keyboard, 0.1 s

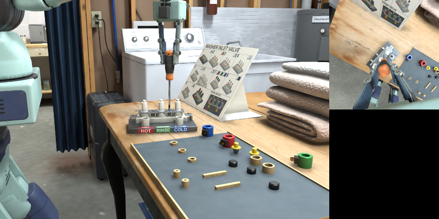R 16 108 1115, 0 100 1, 90 1 -43, 32. Camera 1112, 0 25 97, 100 0 0

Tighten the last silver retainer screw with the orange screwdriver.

> f1 w1 e3 x32
